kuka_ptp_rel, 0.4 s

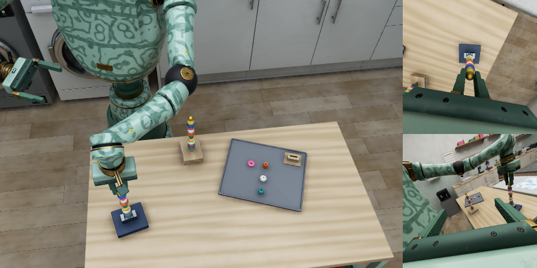R joints 23 55 -39 120 146 -49 124, 345 -83 317, 2 100 -7, 99 -3 -14, 110. L joints 72 21 -61 55 103 -118 -88, 588 219 212, 0 -1 -100, 42 -91 1, 19. Torso joints 474. Base. Camera 1075 565 1204, -59 -14 -80, -23 97 0

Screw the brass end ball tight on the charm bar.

L: PTP_REL {A1 -1.34, A2 -0.47, A3 2.92, A4 0.72, A5 -1.80, A6 -1.65, A7 -36.92}
L: GRIP(12.9)
